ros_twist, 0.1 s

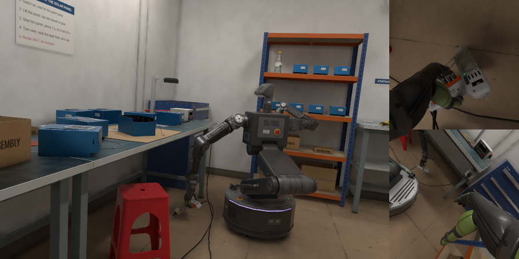R 417 -247 717, -1 0 -100, 17 99 0, 96, tips 15 -12 123, 21 106 124, 4 106 125, -13 107 122, -28 104 102. L 129 476 138, 19 -54 -82, 23 -79 57, 49, tips 15 -15 124, 21 -79 126, 4 -79 126, -13 -78 121, -28 -75 109. Base. Camera -1939 967 965, 97 -22 -12, -21 -98 7

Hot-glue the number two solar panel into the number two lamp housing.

right_twist: {linear: {x: 0.000, y: 0.000, z: 0.000}, angular: {x: 0.00, y: 0.00, z: 0.00}}
right_gripper: {position: 0.096}
right_thumb: {thumb_x: 0.000, thumb_y: 0.000, thumb_z: 0.000}
right_index: {index_x: 0.000, index_y: 0.000, index_z: 0.000}
right_middle: {middle_x: 0.000, middle_y: 0.000, middle_z: 0.000}
right_ring: {ring_x: 0.000, ring_y: 0.000, ring_z: 0.000}
right_little: {little_x: 0.000, little_y: 0.000, little_z: 0.000}
left_twist: {linear: {x: 0.018, y: 0.038, z: 0.083}, angular: {x: -0.41, y: -0.35, z: 0.51}}
left_gripper: {position: 0.034}
left_thumb: {thumb_x: 0.000, thumb_y: 0.000, thumb_z: 0.000}
left_index: {index_x: 0.000, index_y: 0.000, index_z: 0.000}
left_middle: {middle_x: 0.000, middle_y: 0.000, middle_z: 0.000}
left_ring: {ring_x: 0.000, ring_y: 0.000, ring_z: 0.000}
left_little: {little_x: 0.000, little_y: 0.000, little_z: 0.000}
cmd_vel: {linear: {x: 0.000, y: 0.000}, angular: {z: 0.00}}
